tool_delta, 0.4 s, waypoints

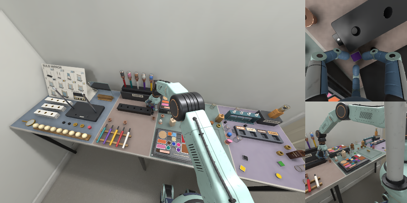R -2 698 552, -17 98 3, -35 -9 93, 33, tips 0 -26 132, 20 12 132, -22 12 132. Base. Camera 713, 0 75 66, 100 0 0

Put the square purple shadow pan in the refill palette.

R498499513500500500501t500500501i502501501m500500501 B500501500
